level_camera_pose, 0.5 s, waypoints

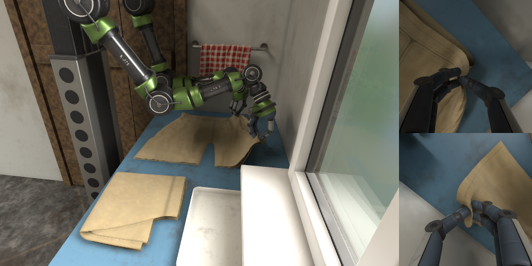R 246 461 814, 3 100 -1, -68 2 73, 0, tips 0 0 143, 12 17 145, -12 15 146. L 224 536 1213, 2 99 15, 88 -9 46, 0, tips 0 -3 141, 12 -16 145, -12 -14 146. Base. Camera 597, 1 48 88, 100 -2 0
R562615454503600499432502573000t500500500i500500500m500500500 L556634553502599515588491546000t500500500i500500500m500500500 B500500500

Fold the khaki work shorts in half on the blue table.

R550603455507600499419506559001t500524482i500479491m500474488 L552629553503597523590488541000t500479485i500519492m500525488
